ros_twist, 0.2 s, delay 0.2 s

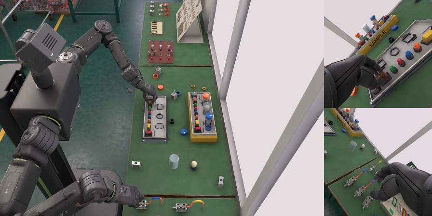R 389 -365 191, 0 0 -100, 97 25 0, 28, tips 12 19 104, 20 59 106, 5 60 105, -8 34 55, -18 33 50. L 428 255 40, 0 0 -100, -100 6 0, 10, tips 13 -29 104, 20 -52 105, 5 -51 105, -8 -36 47, -18 -34 43. Base. Camera 494 -762 1090, 0 68 -74, 100 1 1

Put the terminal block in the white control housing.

right_twist: {linear: {x: -0.002, y: -0.002, z: 0.000}, angular: {x: 0.00, y: 0.00, z: 0.00}}
right_gripper: {position: 0.029}
right_thumb: {thumb_x: 0.000, thumb_y: 0.000, thumb_z: 0.000}
right_index: {index_x: 0.000, index_y: 0.000, index_z: 0.000}
right_middle: {middle_x: 0.000, middle_y: 0.000, middle_z: 0.000}
right_ring: {ring_x: 0.000, ring_y: 0.000, ring_z: 0.000}
right_little: {little_x: 0.000, little_y: 0.000, little_z: 0.000}
left_twist: {linear: {x: 0.000, y: 0.000, z: -0.022}, angular: {x: 0.00, y: 0.00, z: 0.00}}
left_gripper: {position: 0.000}
left_thumb: {thumb_x: 0.000, thumb_y: 0.000, thumb_z: 0.000}
left_index: {index_x: 0.000, index_y: 0.000, index_z: 0.000}
left_middle: {middle_x: 0.000, middle_y: 0.000, middle_z: 0.000}
left_ring: {ring_x: 0.000, ring_y: 0.000, ring_z: 0.000}
left_little: {little_x: 0.000, little_y: 0.000, little_z: 0.000}
cmd_vel: {linear: {x: 0.000, y: 0.000}, angular: {z: 0.00}}
